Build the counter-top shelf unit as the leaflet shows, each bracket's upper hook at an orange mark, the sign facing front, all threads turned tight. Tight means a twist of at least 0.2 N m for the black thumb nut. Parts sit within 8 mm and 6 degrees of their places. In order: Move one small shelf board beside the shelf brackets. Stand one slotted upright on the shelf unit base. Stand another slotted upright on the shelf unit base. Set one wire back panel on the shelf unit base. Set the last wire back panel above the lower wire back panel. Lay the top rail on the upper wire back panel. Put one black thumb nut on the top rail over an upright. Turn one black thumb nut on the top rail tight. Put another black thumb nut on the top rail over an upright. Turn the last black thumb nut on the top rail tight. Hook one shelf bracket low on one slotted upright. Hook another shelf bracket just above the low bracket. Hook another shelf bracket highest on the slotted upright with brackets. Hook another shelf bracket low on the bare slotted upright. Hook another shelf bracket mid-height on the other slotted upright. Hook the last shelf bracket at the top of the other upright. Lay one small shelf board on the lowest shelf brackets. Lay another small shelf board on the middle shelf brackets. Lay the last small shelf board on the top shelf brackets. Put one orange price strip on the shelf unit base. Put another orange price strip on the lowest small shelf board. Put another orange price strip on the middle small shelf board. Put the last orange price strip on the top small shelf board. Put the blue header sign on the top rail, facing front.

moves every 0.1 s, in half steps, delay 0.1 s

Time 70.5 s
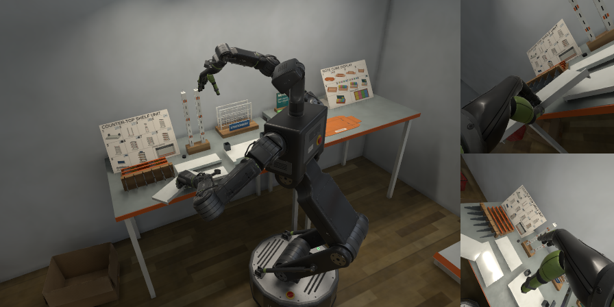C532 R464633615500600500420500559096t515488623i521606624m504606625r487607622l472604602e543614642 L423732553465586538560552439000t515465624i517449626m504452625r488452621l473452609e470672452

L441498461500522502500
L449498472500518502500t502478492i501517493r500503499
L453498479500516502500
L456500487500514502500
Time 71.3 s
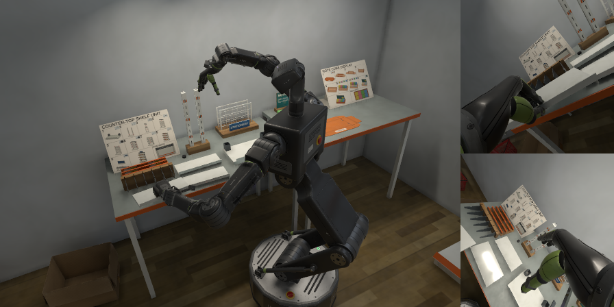C532 R464633615500600500420500559096t515488623i521606624m504606625r487607622l472604602e543614642 L400735544475585546542553426000t516467625i526454624m504452624r487452622l473452609e474686453

L442524504503520504500
L436540515502522502500
L452542524502520502500
L474532524502514502500
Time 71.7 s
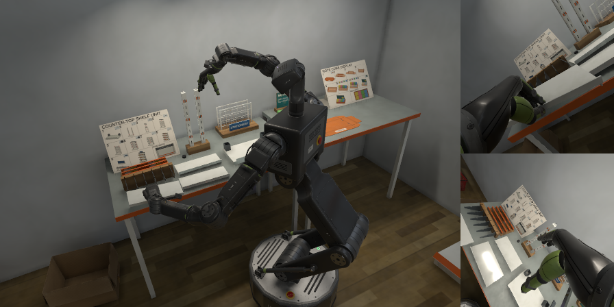C532 R464633615500600500420501559096t515488623i521606624m504606625r487607622l472604602e543614642 L389744548481584551530554421000t516467625i525454624m504452624r487452622l473452609e469701470

L493516514500506502500
Lr502505497
hold
Li494512494
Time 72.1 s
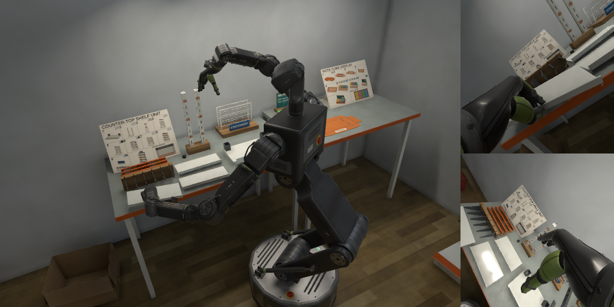C532 R464632615500600500420500559096t515488623i521606624m504606625r487607622l472604602e543614642 L388746549482584551528554420000t516467625i525454624m504453624r488452622l473452609e467702474

hold
Lr500504498
Li498513494r500503498
hold
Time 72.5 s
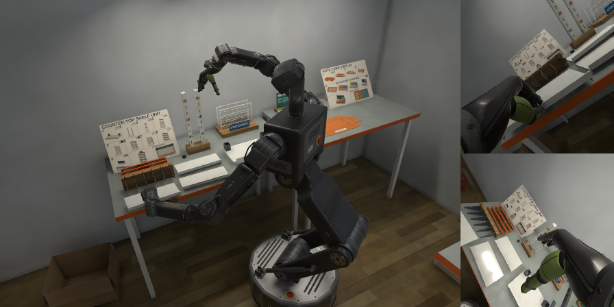C532 R464633615500600500420500559096t515488623i521606624m504606625r487607622l472604602e543614642 L388746549482584551528554421000t515466624i520450625m504452624r488453621l473452609e467702474

hold
hold
L504494501
L504492501
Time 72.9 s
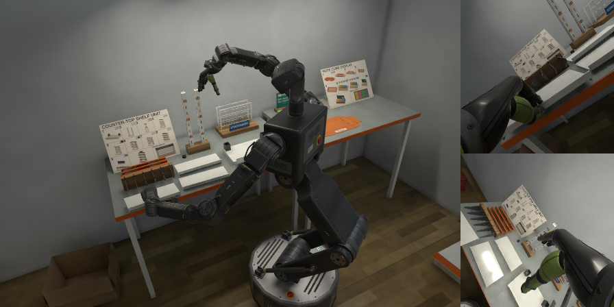C532 R464633615500600500420500559096t515488623i521606624m504606625r487607622l472604602e543614642 L388746549482584551528554421000t515466624i520450625m504452624r488453621l473452609e467702474

hold
hold
L504494501502502500500
L503496504
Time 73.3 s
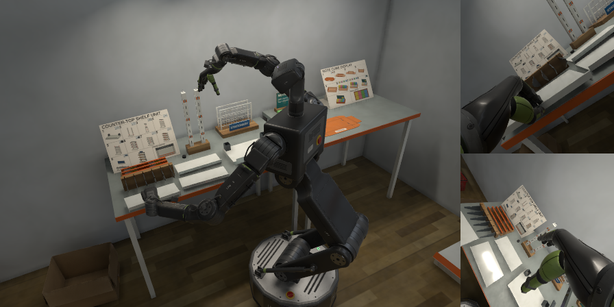C532 R464633615500600500420500559096t515488623i521606624m504606625r487607622l472604602e543614642 L388745549483584551528554421000t515466624i520450625m504452624r488453621l473452609e467702474

L499498506502502500500i499516493r500501500
L498500509502504500500
L498498511502504498500
L500498510
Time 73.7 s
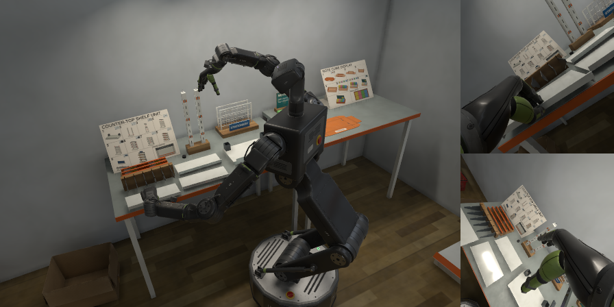C532 R464633615500600500420500559096t515488623i521606624m504606625r487607622l472604602e543614642 L388746551485584552527554420000t515466624i522450625m504452625r487452622l473452609e466703477

L500498510500502500500r501504498
L500498508500504500500
L498498509502504498500
L498498511502504498500
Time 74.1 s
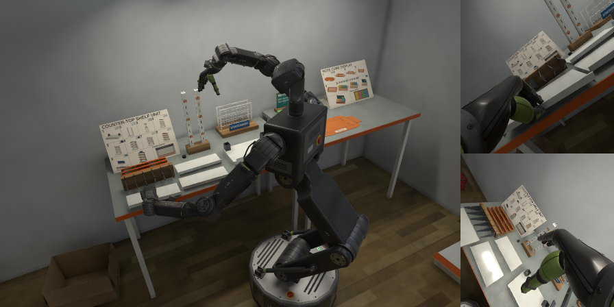C532 R464633615500600500420500559096t515488623i521606624m504606625r487607622l472604602e543614642 L387747553487584552526554420000t515466624i522450626m504452625r487452621l473452609e464703481

L498500511502504498500
L498500509t501477491i497517492
L500500510502502500500
L500500510502504498500
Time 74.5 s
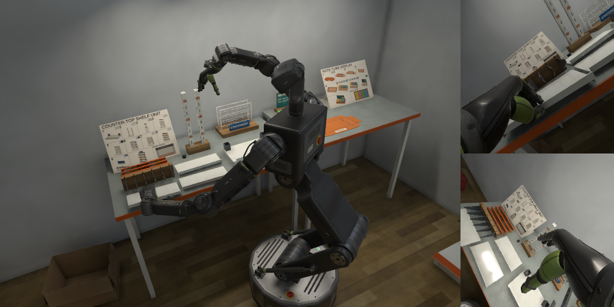C532 R464633615500600500420500559096t515488623i521606624m504606625r487607622l472604602e543614642 L386749556490584553525554419000t515466624i522451625m504452625r487452621l473452609e462703485

L498498509
L500498508502502500500
L501502506500502500500
L503504504
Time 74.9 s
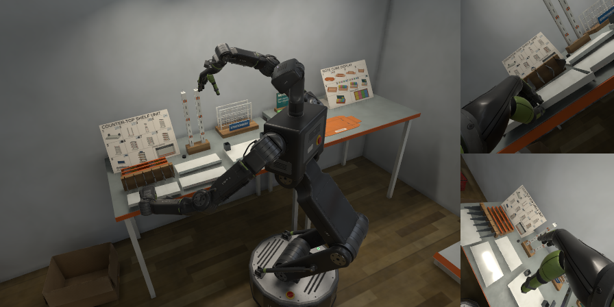C532 R464633615500600500420500559096t515488623i521606624m504606625r487607622l472604602e543614642 L385750557492584553524553419000t515466624i522451625m504452625r487452621l473452609e460702490

L502506502
L504506499
L504502499
L504498499
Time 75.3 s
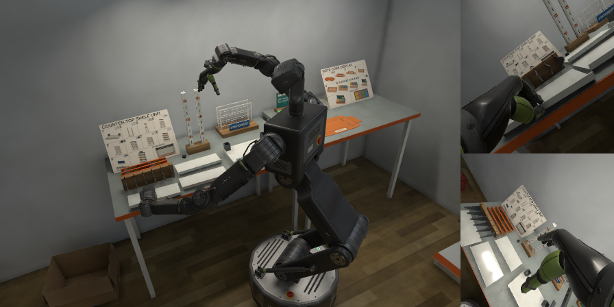C532 R464633615500600500420500559096t515488623i521606624m504606625r487607622l472604602e543614642 L385752557492584553524553419000t515466624i522451625m504452625r487452621l473452609e460702491

hold
hold
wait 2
R504500499490500502500 L502496500t500488497i498509497m501503499r500502499
R504502497480502504500 L502492500t500501500i500501500m500501500r500501500
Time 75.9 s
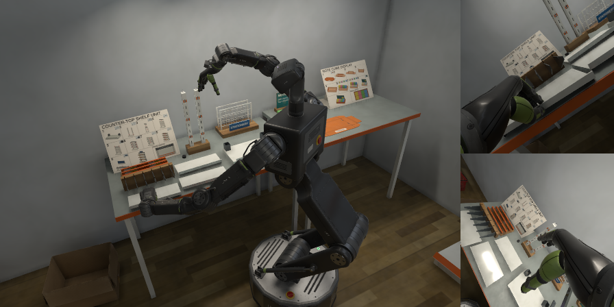C532 R464633615499600495420503559096t515488623i521606624m504606625r487607622l472604602e543615643 L385752557492584553524553419000t515466624i521450625m504452625r487452621l473452609e460702492

R504504499473504506500 L504476501t500502500i500498500m500498500r500498500l500498500
R504504497466504505500 L502456500t500504499i501496500m499495499r500495500l500495500
R505502495462504506500 L491436496503496505500t500508499i501483501m500486500r500485500l499488500
R505502495463504508500 L478422492508490511500t500509500i500485500m500484501l499485501
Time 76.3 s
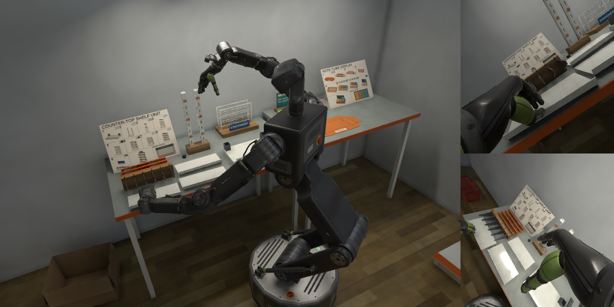C532 R464634613495595470421514560096t515488623i521606624m504606625r487607622l472604602e544620648 L383742557489583554524555420015t515473624i522441626m503443624r487443622l473444609e460700487

R505500497463504508500 L463414487511486514500t500503501i499488500r501492499l499488500
R506498499462506506500 L454412483514482518500r500493500l500493500
R506494499462506504500 L451410482517480521500t500497500m500498500r500495500l500494499
R506492499462506504500 L451410480517480521500
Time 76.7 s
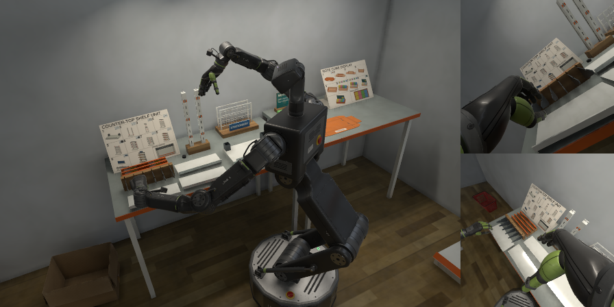C532 R464633611490583445423528557096t515488623i521606624m504606625r487607622l472604602e546626654 L372723553471574560526567430024t515474624i521434626m504434625r487434621l473433609e460697482

R508490500464508505500 L454408475514480520500
R510488500464508505500 L457408472514478520500
R511484502462508504500 L461408471516478517500
R509484504462508502500 L463408469515478515500
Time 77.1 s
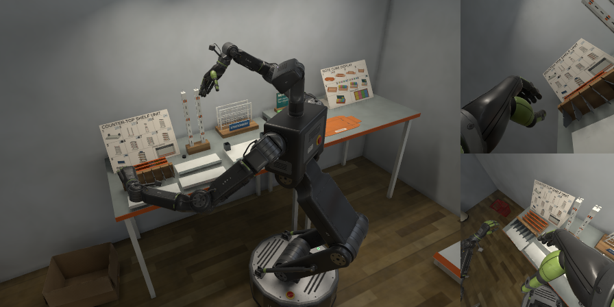C532 R465629611484565425425541552096t515488623i521606624m504606625r487607622l472604602e549633660 L361703547452562561527577443024t515473624i521434626m504434625r487433621l473431609e459695480

R510482508464510501500 L466404464513478516500e497492496
R510480508464510503500 L470406461513478516500e499492496
R510478510464508503500 L473408459515476513500
R511476512464508501500 L474408454515476513500
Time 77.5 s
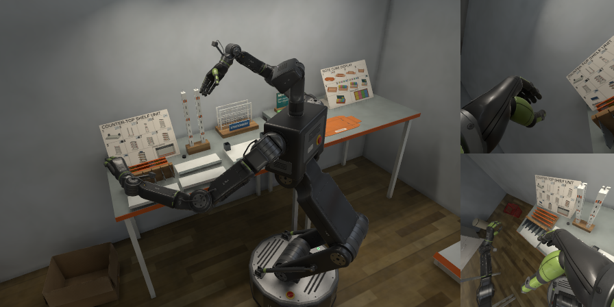C532 R466625612478545413427552545096t515488623i521606624m504606625r487607622l472604602e553639664 L354685540437552558527584454024t515473624i521434626m504434625r487433621l473431609e459692478

R511476514464510501500 L480410451515476511500
R511476516464510501500 L483408448514476509500
R514474518462510502500 L486408444514476507500
R514474520463510499500 L488410443513476505500
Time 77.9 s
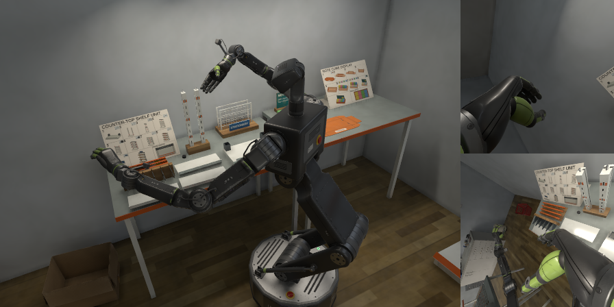C532 R468618615470516406431564533096t515488623i521606624m504606625r487607622l472604602e557645667 L348663526423541550529591470024t515473624i521434626m504434625r487433621l473431609e459687472

R513474522463510499500 L494412440513474503500
R513474524463508499500 L497416437513474501500
R513478522469508500500 L503428444512478500500
R512480520476508501500 L506442452510480500500
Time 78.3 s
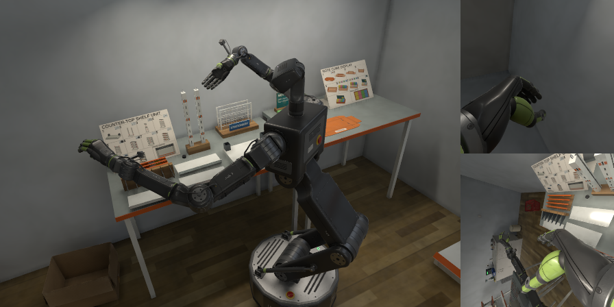C532 R470613620464493407433571521096t515488623i521606624m504606625r487607622l472604602e561650670 L346647514415536539532593484024t515473624i521434626m504434625r487433621l473431609e461673462

R510482518478506501500 L508450451510482498500
R510484520477506499500 L510452451509482494500
R511484522477506499500 L514458450507482493500
R511484522478506501500 L516462448506482491500
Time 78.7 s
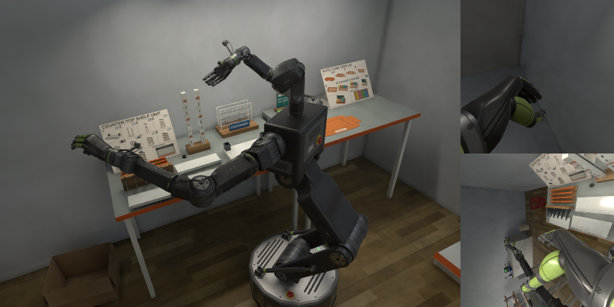C532 R471609624460480411434574513096t515488623i521606624m504606625r487607622l472604602e564653671 L348638504412537531536593493024t515473624i521434626m504434625r487433621l473431609e466659455

R513484522478506501500 L520464449508482488500
R513484524475506499500 L526466450509482484500
R512480528473506499500 L532468446506482480500
R515478534469508500500 L542474448505484476500
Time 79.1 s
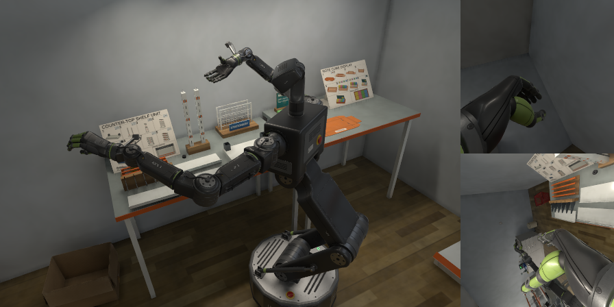C532 R472605630456464418435576502096t515488623i521606624m504606625r487607622l472604602e567656672 L352631492413545521547588504024t515473624i521434626m504434625r487433621l473431609e471656450

R516478538467508499500 L555482450504486471500
R519480543465508497500 L566492454501488467500
R520480547463510498500 L570502463499492464500
R520482547463510499500 L574510472496496462500
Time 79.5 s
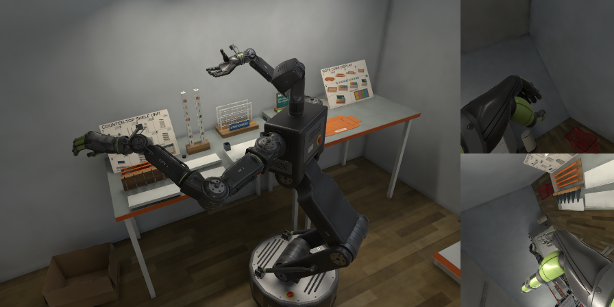C532 R475600639450445433436576486096t515488623i521606624m504606625r487607622l472604602e572660674 L365631481425565514566575510024t515473624i521434626m504434625r487433621l473431609e476657445

R520482549463508499500 L579514478496498462500
R520484549463508498500 L582520481494500462500
R523484550463508498500 L583522487492504463500
R525486552463510499500 L586524490491506465500
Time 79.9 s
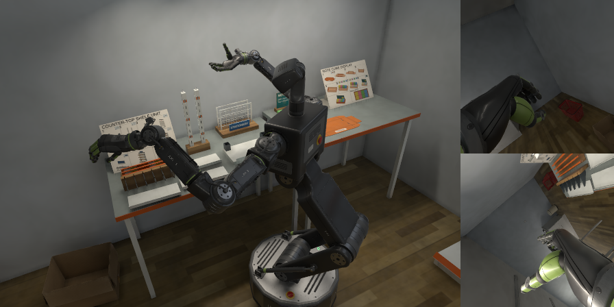C532 R479596652445429457436570468096t515488623i521606624m504606625r487607622l472604602e578663675 L386637477448585510586551506024t515473624i521434626m504434625r487433621l473431609e481658442

R525488552463510499500 L590526492491508465500
R525492554463508499500 L593526493490508463500
R526494556463508499500 L593526495490510463500
R526496556463508499500 L591526495491512465500
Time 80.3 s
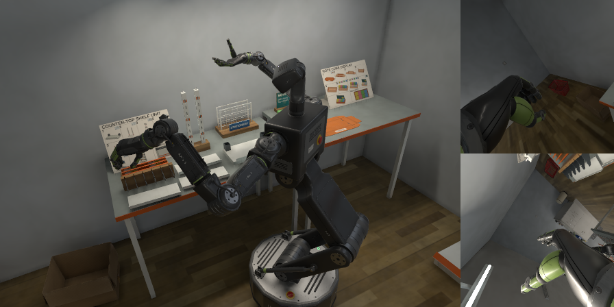C532 R484594663442421479434561456096t515488623i521606624m504606625r487607622l472604602e585666675 L404643475469595506595531498024t515473624i521434626m504434625r487433621l473431609e485659439

R528496556463508499500e543498501 L589524496489512468500
R530498555463508499500e541500500 L577520496490510473500
R532500557463508499500e536504499 L559514498494508479500
R530504557463508499500e538498498 L535506499497504486500
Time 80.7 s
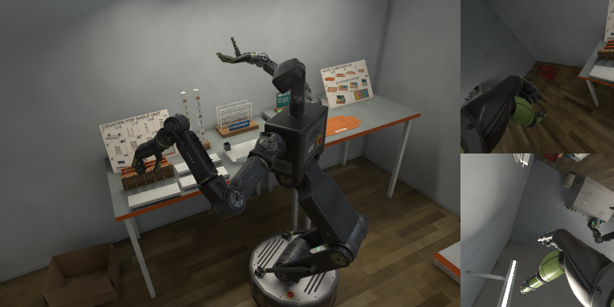C532 R490594678441420508431545443096t515488623i521606624m504606625r487607622l472604602e594666675 L422648474490599501599510489024t515473624i521434626m504434625r487433621l473431609e488660438

R530508557463508499500e542496497
R522504538473506499500e526500497
R510500516e508504498
Re502500500
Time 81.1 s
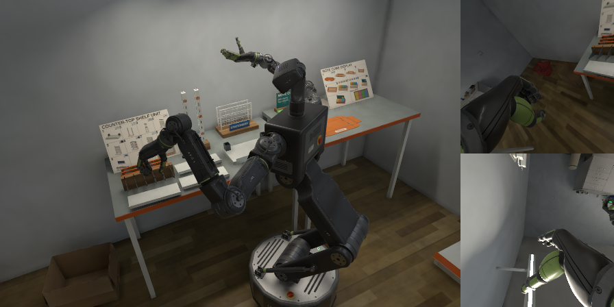C532 R493595685441423522430537439096t515488623i521606624m504606625r487607622l472604602e599666675 L422648474491600501599509489024t515473624i521434626m504434625r487433621l473431609e488660438

hold
R502498500
hold
hold
L502498502
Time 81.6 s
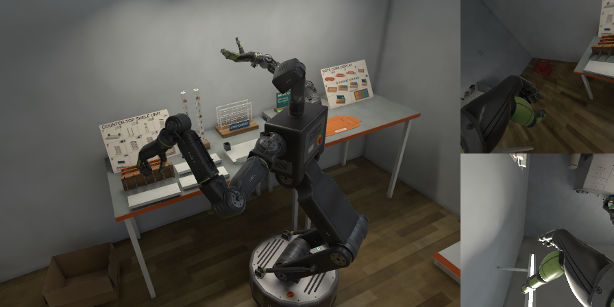C532 R493595685441423522430537439096t515488623i521606624m504606625r487607622l472604602e600666675 L422648474491600501599509489024t515473624i521434626m504434625r487433621l473431609e487660438

R504498501 L502500502
L500500502
hold
hold
R515502523484504501500
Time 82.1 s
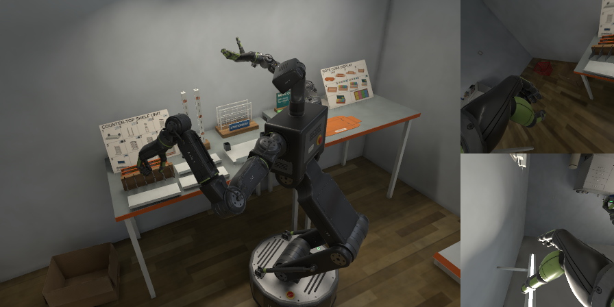C532 R494595686441423523430536439096t515488623i521606624m504606625r487607622l472604602e600666675 L422649474491600501599509489024t515473624i521434626m504434625r487433621l473431609e487660438

R528508547469506500500
R536512556464508501500
R538514553462508502500
R537518552462508502500
